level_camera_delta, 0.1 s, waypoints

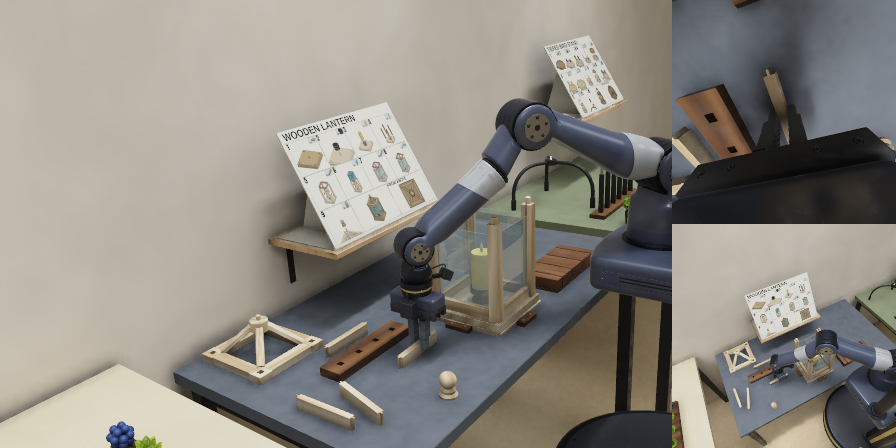R 115 720 1321, 0 100 1, 77 0 -64, 13. Base. Camera 1462, -3 31 95, 100 9 0

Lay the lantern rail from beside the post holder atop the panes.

R500488500500500500488 B500500500
